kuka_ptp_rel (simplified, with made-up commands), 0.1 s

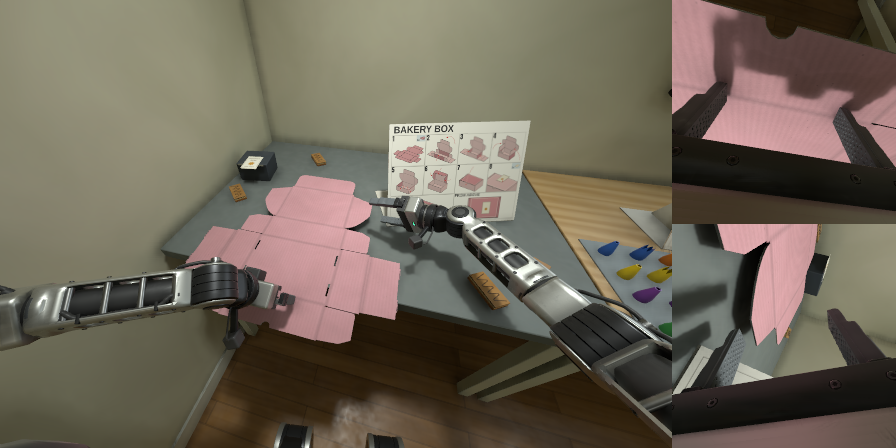R joints 43 24 -45 59 113 -41 -12, 620 -74 872, 47 83 -31, -22 45 86, 85. L joints 41 58 -78 126 28 -69 66, 373 195 800, 42 -7 -90, 15 99 0, 110. Torso joints 421. Base. Camera 121 7 1298, 71 7 -70, 9 -100 0

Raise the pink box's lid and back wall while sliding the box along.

R: PTP_REL {A1 0.15, A2 -1.04, A3 1.28, A4 -2.16, A5 1.32, A6 -1.51, A7 -2.54}
L: PTP_REL {A1 -0.20, A2 -0.32, A3 -0.11, A4 -0.50, A5 -0.32, A6 0.24, A7 0.02}
L: GRIP(110.0)
